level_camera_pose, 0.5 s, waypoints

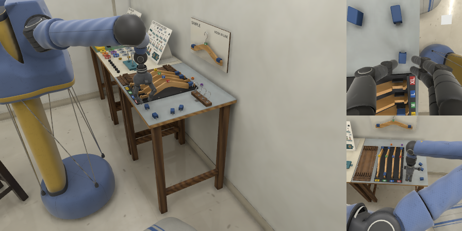R -199 767 1388, 0 100 0, -95 0 -31, 32, tips 0 -28 176, 15 27 178, -15 26 178. Base. Camera 1651, -2 54 84, 100 4 0
R450692597500600500405500469032t500500500i500500500m500500500 B500500500

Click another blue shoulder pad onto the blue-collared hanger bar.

R452702597500600500405500469032
